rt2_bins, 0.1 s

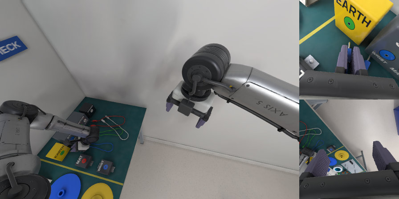R 445 62 453, 0 0 -100, 0 -100 0, 94. L 109 551 23, -71 45 -54, 53 85 0, 11. Base. Camera 223 45 749, 53 37 -76, 58 -82 0

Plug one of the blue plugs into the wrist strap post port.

0 128 128 128 128 128 128 0 128 128 133 127 127 128 255 128 128 128
